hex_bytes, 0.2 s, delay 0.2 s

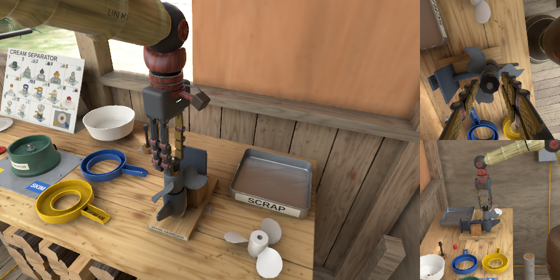R -78 364 471, 0 100 0, -51 0 -86, 45. Camera 579, 1 55 83, 100 -3 0

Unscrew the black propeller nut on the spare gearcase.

7FE7FF7FB803802D42A8C
